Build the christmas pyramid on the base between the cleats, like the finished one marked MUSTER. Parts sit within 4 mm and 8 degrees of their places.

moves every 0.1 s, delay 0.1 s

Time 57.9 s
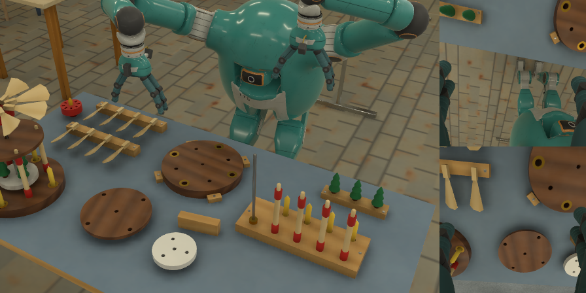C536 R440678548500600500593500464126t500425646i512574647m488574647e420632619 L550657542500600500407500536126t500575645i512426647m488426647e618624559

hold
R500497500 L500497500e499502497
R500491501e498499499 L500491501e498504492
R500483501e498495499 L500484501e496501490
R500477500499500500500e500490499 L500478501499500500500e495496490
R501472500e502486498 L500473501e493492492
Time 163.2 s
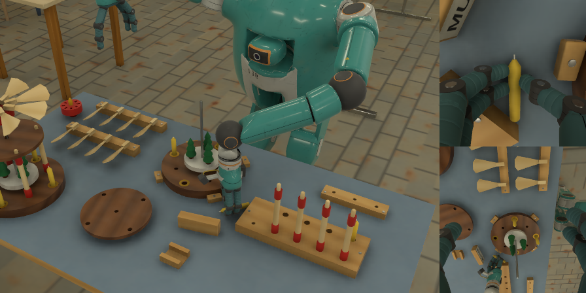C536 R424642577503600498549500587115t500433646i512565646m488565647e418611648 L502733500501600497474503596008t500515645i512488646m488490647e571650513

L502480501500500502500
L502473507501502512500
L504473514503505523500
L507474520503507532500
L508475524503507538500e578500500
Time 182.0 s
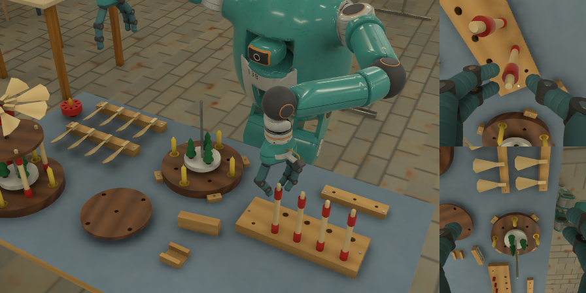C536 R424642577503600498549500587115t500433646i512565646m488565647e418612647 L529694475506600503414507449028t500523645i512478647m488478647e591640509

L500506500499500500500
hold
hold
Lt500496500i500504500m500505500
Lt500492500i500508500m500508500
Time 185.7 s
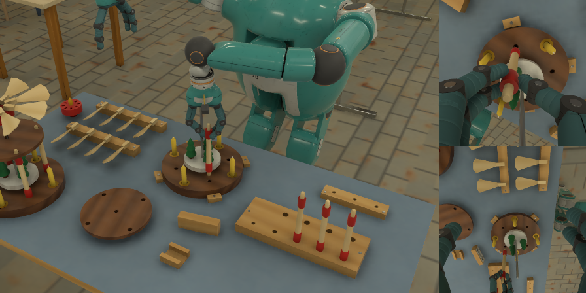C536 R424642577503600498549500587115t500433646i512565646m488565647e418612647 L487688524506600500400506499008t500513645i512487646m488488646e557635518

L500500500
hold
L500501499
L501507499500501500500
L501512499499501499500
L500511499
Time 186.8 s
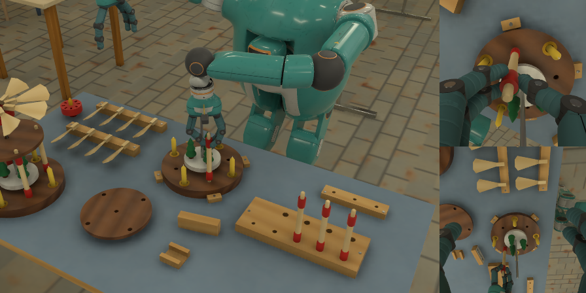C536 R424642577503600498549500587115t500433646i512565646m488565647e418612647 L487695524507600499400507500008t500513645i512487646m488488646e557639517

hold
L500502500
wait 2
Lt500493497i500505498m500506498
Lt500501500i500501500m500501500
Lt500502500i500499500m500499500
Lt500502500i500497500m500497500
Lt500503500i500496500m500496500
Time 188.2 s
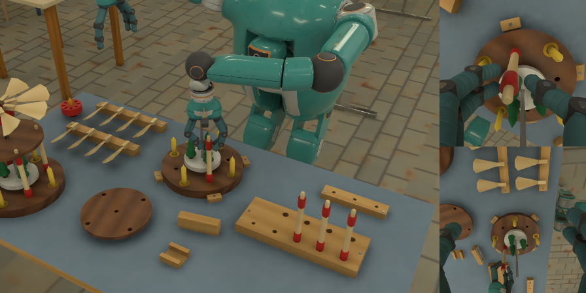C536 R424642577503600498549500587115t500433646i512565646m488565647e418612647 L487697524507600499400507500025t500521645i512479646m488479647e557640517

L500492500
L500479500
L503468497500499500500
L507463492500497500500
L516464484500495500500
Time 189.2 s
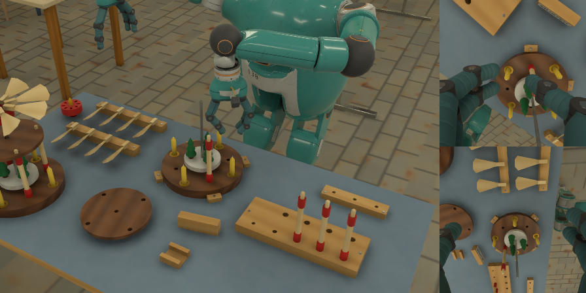C536 R424642577503600498549500587115t500433646i512565646m488565647e418612647 L504673507506600501402506483027t500522645i512478646m488478647e572627513

L538498461500490500500
L538502461500490500500
L538501460500490500500
L538503461500490500500
L537506462499490500500
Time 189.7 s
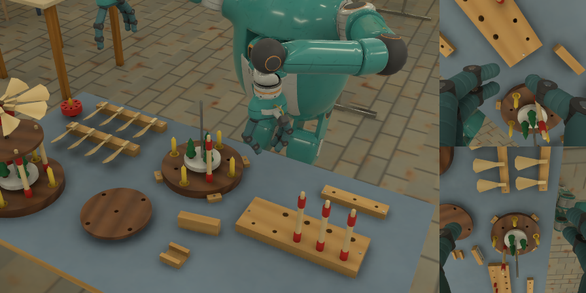C536 R424642577503600498549500587115t500433646i512565646m488565647e418612648 L525672485506600503407506464027t500522645i512478646m488478647e589625511

L537509462499490500500
L533515466500491500500
L524522475500493500500
L514524485
L506521493
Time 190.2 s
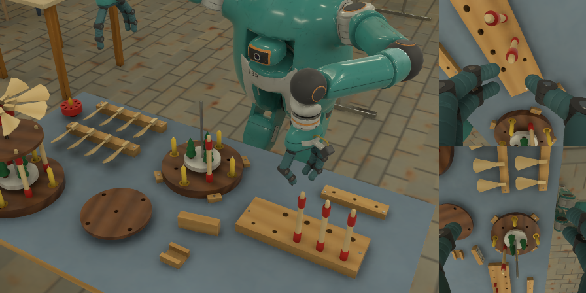C536 R424642577503600498549500587115t500433646i512565646m488565647e418612648 L542681468505600504414506450027t500522645i512478646m488478647e599629510

L501515498500499500500
hold
hold
hold
L499509501499500499500
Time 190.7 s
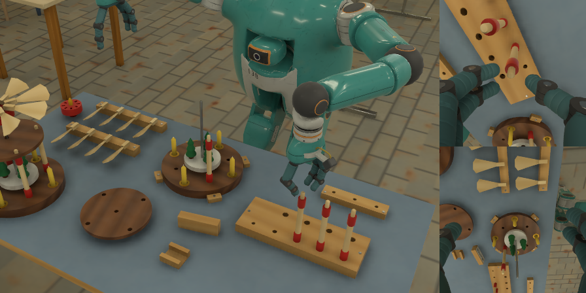C536 R424642577503600498549500587115t500433646i512565646m488565647e418612648 L543686467505600504414506449027t500522645i512478646m488478647e599631510

L499517502498501499500
L499521502
L500521500
L500518500
L500512500
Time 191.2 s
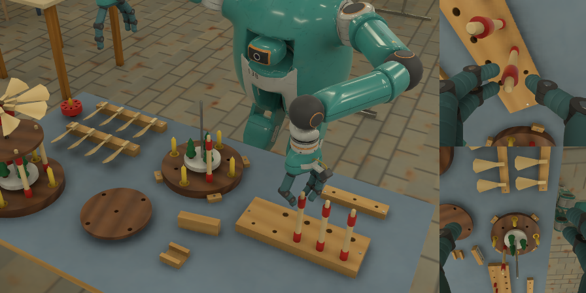C536 R424642577503600498549500587115t500433646i512565646m488565647e418612648 L543695468506600502414506450027t500522645i512478646m488478647e600635510

L500506501
hold
L500500500
Lt500497500i500504500m500504500
Lt500493500i500507500m500507500
Lt500495499i500504499m500505499
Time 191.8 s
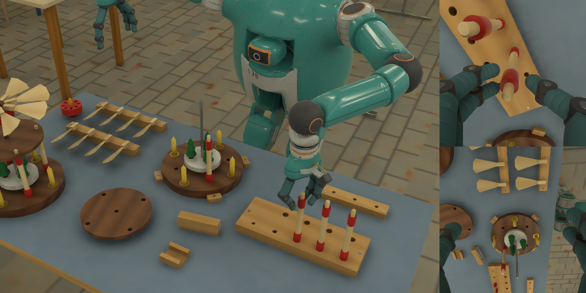C536 R424642577503600498549500587115t500433646i512565646m488565647e418612648 L543697468506600502414506450026t500522645i512478646m488479647e600637510

Lt500499500i500502500m500503500
Lt500497500i500504500m500505500
Lt500497501i500503501
Li500504500m500504500
Lt500499499i500501499
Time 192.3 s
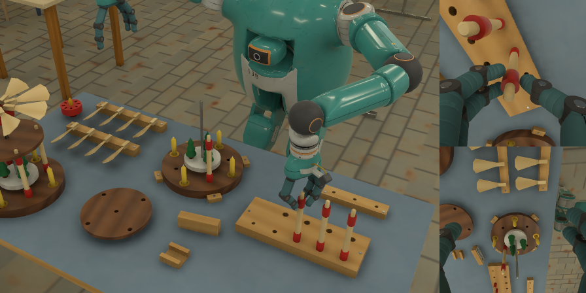C536 R424642577503600498549500587115t500433646i512565646m488565647e418612648 L543697468506600502414506450013t500516645i512485646m488486647e600637509

Lt500490495i500508496m500508496
Lt500481491i500514494m500515494
Lt500479489i500516493m500517492
Lt500479489i500516493
Lt500479489i500517493m500517492
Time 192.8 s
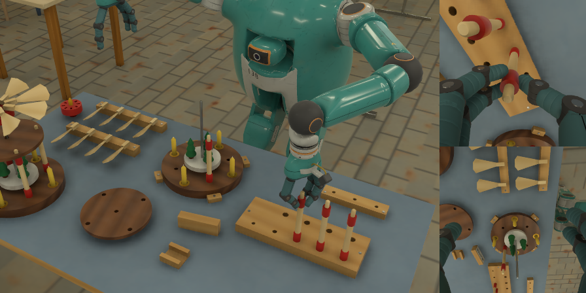C536 R424642577503600498549500587115t500433646i512565646m488565647e418612648 L543697468506600502414506450007t500513644i512487645m488489646e600637509

hold
hold
L500488500
L498477501
L488474507500503500500
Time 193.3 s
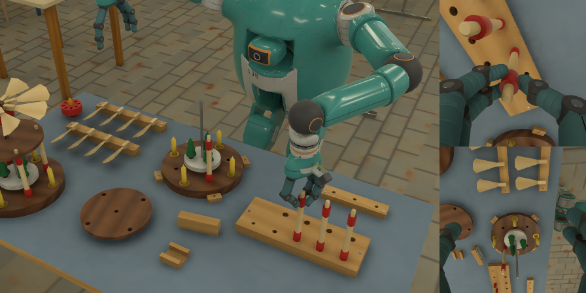C536 R424642577503600498549500587115t500433646i512565646m488565647e418612648 L543696468506600502414506450007t500512644i512487645m488489645e600636510

L477478514500507499500
L466481521500510499500
L459483524501512500500
L456483526501513500500
L457483526500514500500
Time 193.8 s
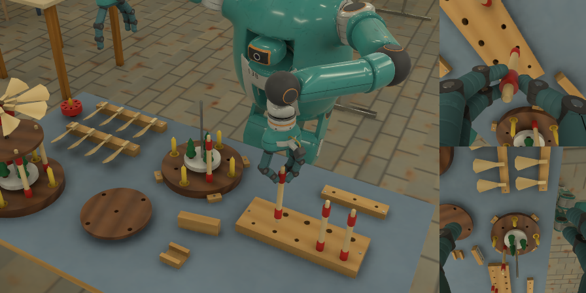C536 R424642577503600498549500587115t500433646i512565646m488565647e418612648 L528684476506600501408506462007t500512644i512487645m488489645e590631510

L457484526500514500500e466489506
L457484526500513500500
L457483526500513501500
L456483526500513501500
L457484526500513500500
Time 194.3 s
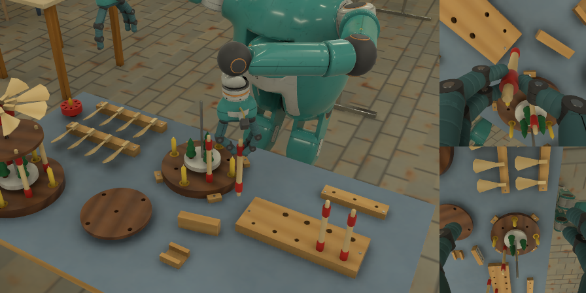C536 R424642577503600498549500587115t500433646i512565646m488565647e418612647 L504674491506600500401506488007t500512644i512487645m488489645e571626513

L457485527500513500500
L457486528500513500500
L459489530500514500500
L462496534500515500500
L467504538500515501500
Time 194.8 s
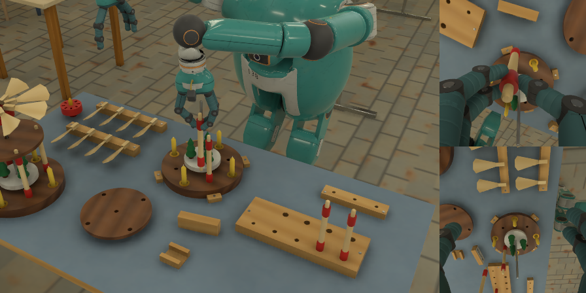C536 R424642577503600498549500587115t500433646i512565646m488565647e418612647 L481666506507600499401507513007t500512644i512487645m488489645e548622525

L472513542500514501500
L479520543500513500500
L483524543501513500500
L486526540501512500500
L489528531500510500500
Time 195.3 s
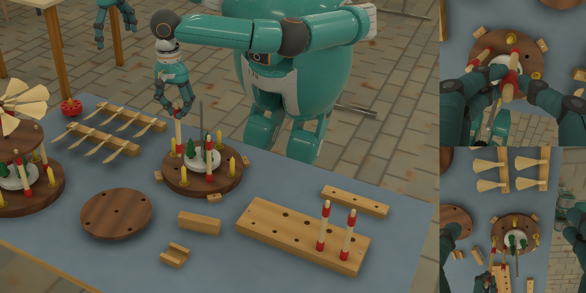C536 R424642577503600498549500587115t500433646i512565646m488565647e418612647 L466674529506600497408507539007t500512644i512487645m488489645e537625534

L493529520500506500500
L497525509501503501500
L499519503
L500510500500500500500
hold
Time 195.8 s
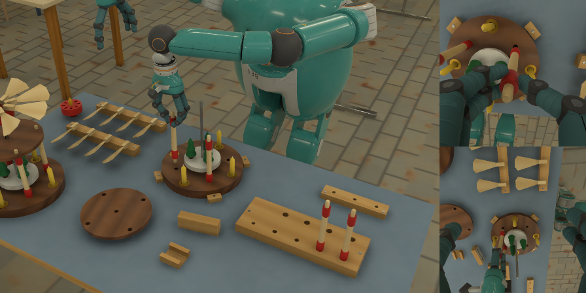C536 R424642577503600498549500587115t500433646i512565646m488565647e418612648 L463688538505600497413506549007t500512644i512487645m488489645e534632535

hold
L500506500499500500500
L500512500498500499500
L500512501
L500508500
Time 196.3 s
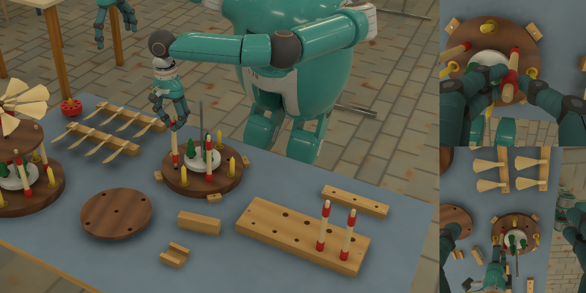C536 R424642577503600498549500587115t500433646i512565646m488565647e418612648 L463691539506600495413508549007t500512644i512487645m488489645e534634536

L501508500
L501509500
L500510500
L499509500
L500505500
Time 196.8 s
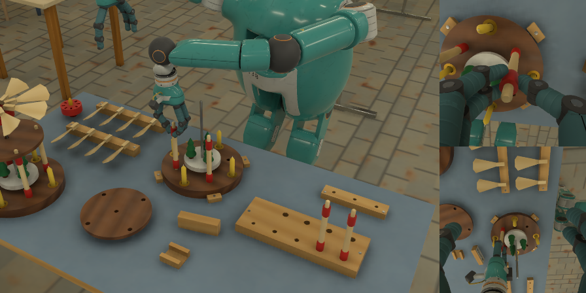C536 R424642577503600498549500587115t500433646i512565646m488565647e418612648 L463696539506600495413508549007t500512644i512487645m488489645e533637536

hold
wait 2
Lt500490496i500509497m500509497
Lt500501500i500501500m500501500
Lt500501500i500499500m500499500
L500502499t500502500i500497500m500497500
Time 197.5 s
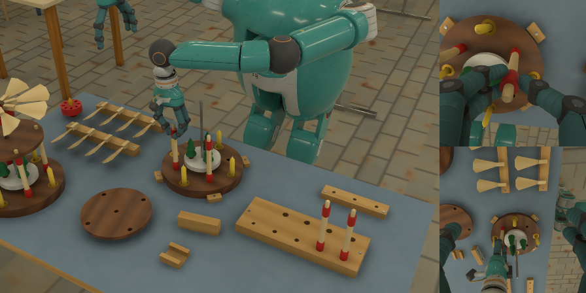C536 R424642577503600498549500587115t500433646i512565646m488565647e418612648 L463697539506600495413508549009t500514644i512487646m488489646e533637536

Lt500503500i500496500m500496500
Lt500506500i500494500m500492500
Lt500507501i500493501m500492501
Li500496501
hold
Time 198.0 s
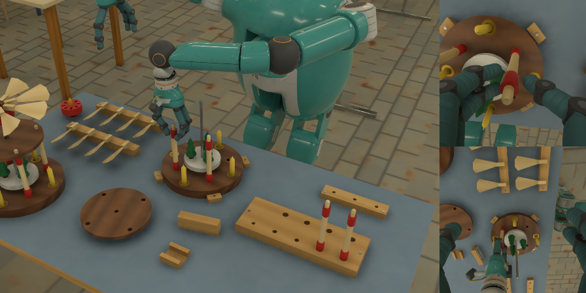C536 R424642577503600498549500587115t500433646i512565646m488565647e418612647 L463698539506600495413508549024t500521645i512479646m488480646e533637535

Li500499500
L500493500
L500480500
L502470498500499500500
L507465495500498500500
